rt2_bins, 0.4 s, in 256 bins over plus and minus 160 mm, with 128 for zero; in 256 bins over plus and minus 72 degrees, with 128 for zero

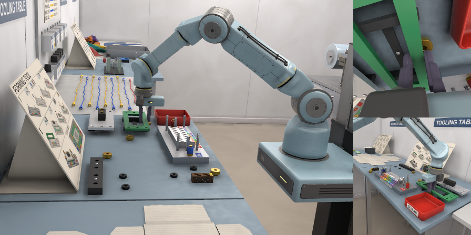R 590 -263 32, 0 0 -100, -100 1 0, 18. Base. Camera 748 1255 480, -18 -94 -27, -98 17 7

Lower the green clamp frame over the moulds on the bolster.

0 128 129 137 128 128 128 253 128 128 128
